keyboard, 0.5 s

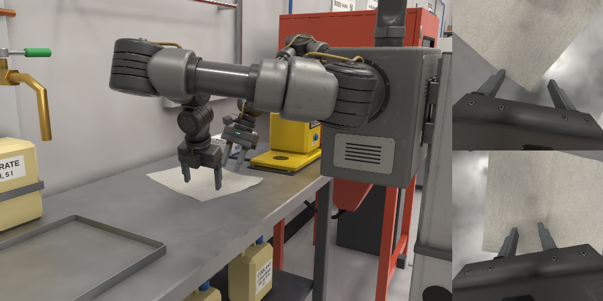R 14 355 1248, -33 92 -20, -83 -18 52, 40. L -67 355 1085, 5 93 35, 91 10 -40, 88. Camera 405, 0 24 97, 100 0 0

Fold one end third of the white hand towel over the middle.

R> d3 r1 s1 k1 e1 l1 L> a2 r1 w4 e2
